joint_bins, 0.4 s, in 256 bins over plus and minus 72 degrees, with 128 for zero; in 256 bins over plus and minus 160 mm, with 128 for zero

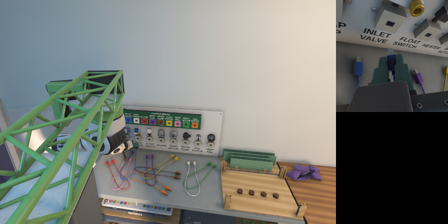R joints -63 69 115 92 -40 -6 -70, 884 -30 81, 71 -52 -47, -19 -78 60, 15. Torso joints 538. Base. Camera -387 -212 930, 91 -4 -42, -4 -100 0

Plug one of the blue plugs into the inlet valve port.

135 134 145 110 122 180 85 1 128 128 128 128
